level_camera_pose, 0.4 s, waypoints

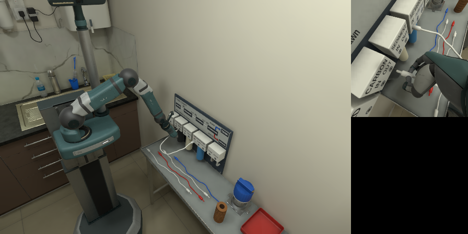R 12 954 1104, 8 67 73, 56 58 -59, 2, tips 17 34 105, 19 58 108, 7 45 62. Base. Camera 1933, 1 59 81, 100 -3 0
R503738526508567573556558441002t500500500i500500500m500500500 B500500500

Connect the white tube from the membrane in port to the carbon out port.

R504740528508567574556558441000t501503499i501495497
